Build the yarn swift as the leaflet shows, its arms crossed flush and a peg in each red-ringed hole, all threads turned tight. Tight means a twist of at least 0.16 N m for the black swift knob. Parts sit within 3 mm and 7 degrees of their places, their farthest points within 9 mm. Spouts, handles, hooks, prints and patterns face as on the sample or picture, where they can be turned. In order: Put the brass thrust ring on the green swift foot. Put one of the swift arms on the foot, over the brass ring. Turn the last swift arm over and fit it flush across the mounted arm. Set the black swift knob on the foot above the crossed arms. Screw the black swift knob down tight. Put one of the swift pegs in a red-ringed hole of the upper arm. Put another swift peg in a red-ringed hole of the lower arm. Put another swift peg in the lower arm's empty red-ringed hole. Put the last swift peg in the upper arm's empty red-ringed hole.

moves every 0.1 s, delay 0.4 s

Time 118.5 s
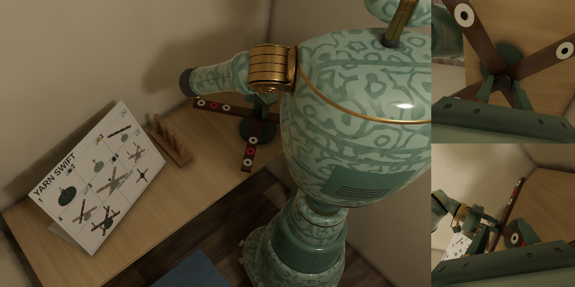C553 R586774500425523562558568545062e680737421 L544789504499600500435500576040e487712467

L500499499500457500500
L500500500500468500500
L500500500500483500500
L500500500500494500500
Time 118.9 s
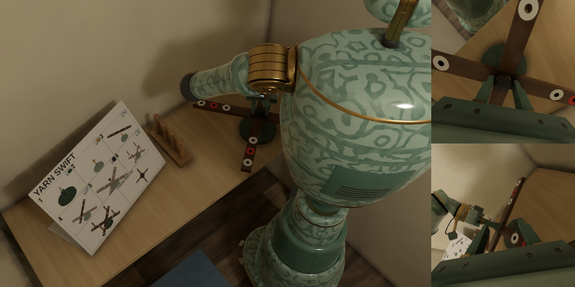C553 R586774500425523562558568545062e680737421 L544789504500600499400500508040e488715465

hold
hold
L501499499500501499460
hold
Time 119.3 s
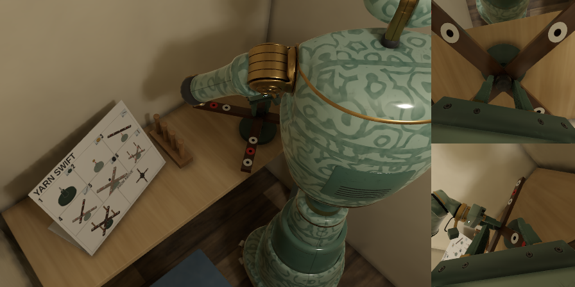C553 R586774500425523562558568545062e680737421 L544789504500600500405500469040e489716463

L501499500500500500500
hold
hold
hold
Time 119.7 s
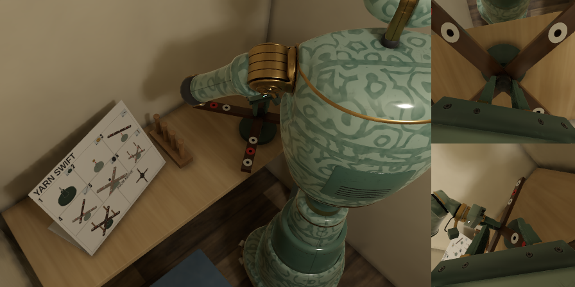C553 R586774500425523562558568545062e680737421 L544789504500600500405500469030e488716463

L501499500500502500500
L501499500500512500500
L501499500500524500500
L501499500501537500500
L500499500501547500500
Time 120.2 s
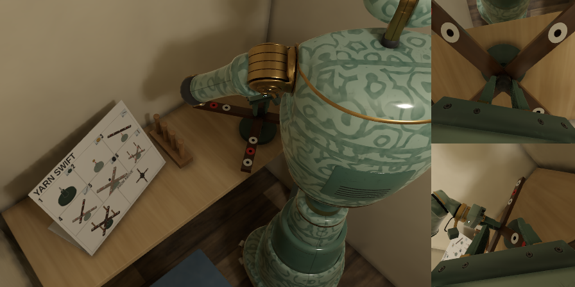C553 R586774500425523562558568545062e680737421 L544789504500600499405500469030e488716463

L500499500501551500500
L500499500501551501500
L500499500501552501500
L500499500501552501500
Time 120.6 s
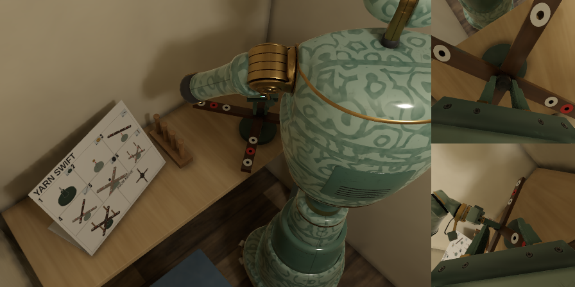C553 R586774500425523562558568545062e680737421 L544789504500600500401500510030e488715464

L500499500501551501500
L499499500501551501500
L499499501502551501500
L499499501502551500500
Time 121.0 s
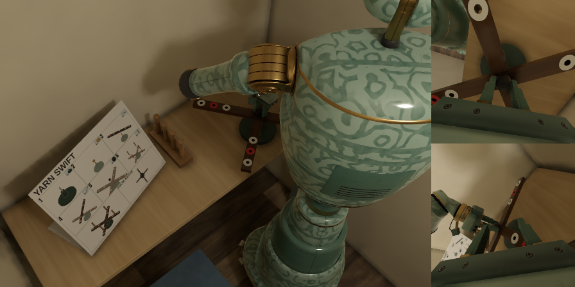C553 R586774500425523562558568545062e680737421 L544789504500600499436501577030e487713466

L499499501502552500500
L499499501502552500500
L499499501502551500500
L499499502502551500500
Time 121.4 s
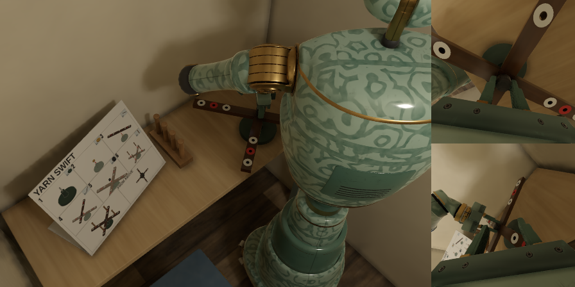C553 R586774500425523562558568545062e680737421 L544789504500600499507501600030e487711468

L499499502502552500500
L500499502502552500500
L500499502502552500500
L500499502501551499500
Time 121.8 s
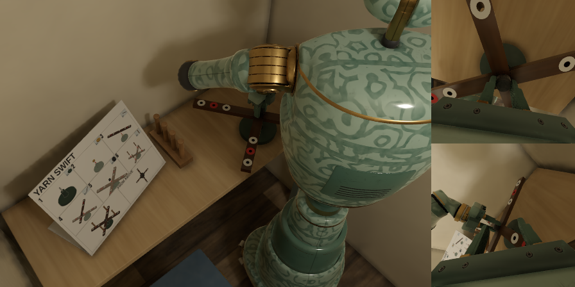C553 R586774500425523562558568545062e680737421 L544789504500600499574501567030e487709470

L500499502501551499500
L500499502501551500500
L500499502501551500500
L500499502501550500500
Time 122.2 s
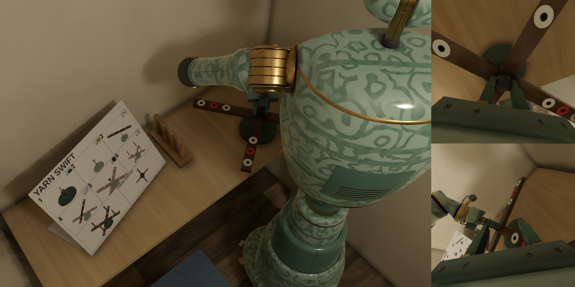C553 R586774500425523562558567545062e680737421 L544789504499600500600501496030e486707472

L501499502501543500500
L500499500500533500500
L499499500500519500500
hold
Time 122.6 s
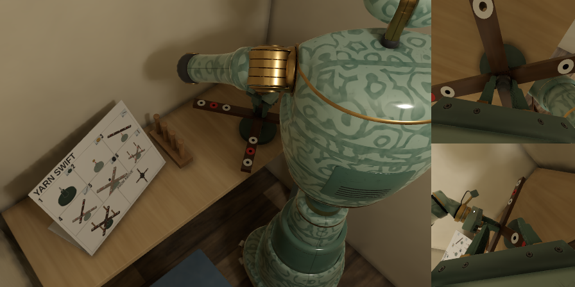C553 R586774500425523562558567545062e680737421 L544789504500600500570500429031e486704474

hold
L499499501501504500500
L499499501501507500500
L499499500500509501500
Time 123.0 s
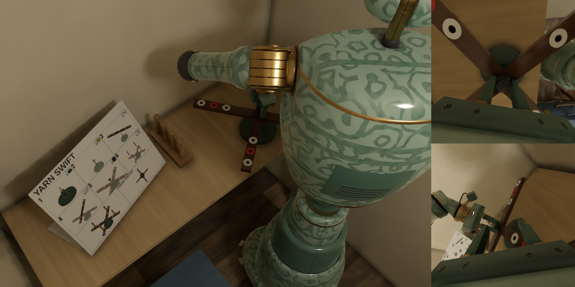C553 R586774500425523562558568545062e680737421 L545789504501600500538500407031e486703475

L499499501500508501500
L499499501500505500500
hold
hold
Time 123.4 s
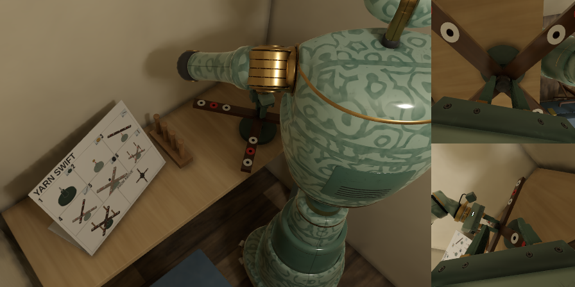C553 R586774500425523562558568545062e680737421 L544789504501600500531500405031e486703475

L499499501501501500515
hold
L500499500500500500500
L501500499
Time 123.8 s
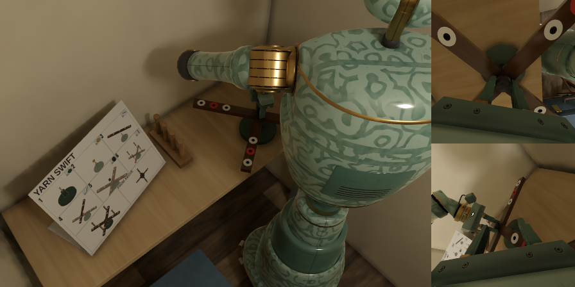C553 R586774500425523562558568545062e680737421 L544789504501600500526499403031e486703475

L501499499
L500493499
L499486499
L499483498500499500500
